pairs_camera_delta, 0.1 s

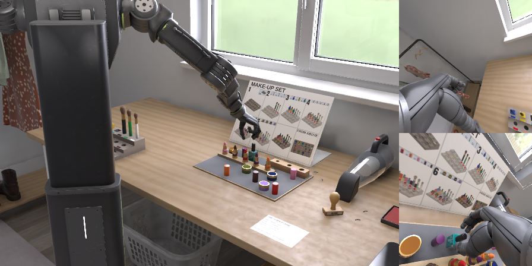R 201 15 1736, -1 93 36, 98 -6 18, 27, tips 13 19 104, 20 59 105, 5 60 105, -8 33 55, -18 33 50. L -489 -513 1764, 0 93 36, 13 36 -93, 81, tips 13 10 103, 18 -89 104, 3 -90 105, -11 -90 102, -24 -88 86. Base. Camera 1511, 0 -93 -36

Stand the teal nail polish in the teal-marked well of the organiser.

R: position x=+21 y=+7 z=-11 rotation rx=-0.1 ry=+1.6 rz=+0.1 grip=-1 thumb thumb_x=+0 thumb_y=+0 thumb_z=+0 index index_x=-1 index_y=+1 index_z=+0 middle middle_x=+0 middle_y=+0 middle_z=+0 ring ring_x=+0 ring_y=+0 ring_z=+0 little little_x=+0 little_y=+0 little_z=+0 | L: position x=+0 y=+0 z=+0 rotation rx=-0.1 ry=+0.0 rz=+0.0 | base forward=+0 left=+0 turn_left=+0.0
